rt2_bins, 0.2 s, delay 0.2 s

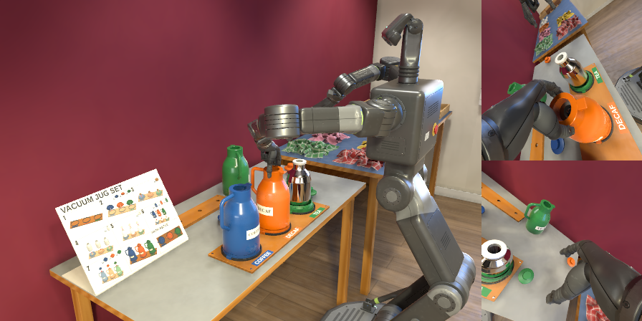R 401 -179 343, 0 0 -100, 100 0 0, 91, tips 15 -7 124, 24 98 127, 6 100 125, -10 40 66, -22 39 60. L 403 198 252, 0 0 -100, -25 97 0, 67, tips 15 -7 125, 24 -89 125, 6 -89 125, -10 -42 56, -22 -42 51. Base. Camera -392 1457 811, 57 -75 -33, -80 -60 -2

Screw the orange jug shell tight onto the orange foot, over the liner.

0 128 128 128 128 128 128 11 128 128 128 128 128 128 128 128 128 128 128 128 128 128 128 128 128 134 128 128 150 62 128 130 128 128 126 128 128 127 128 128 128 128 128 128 128 128 128 128
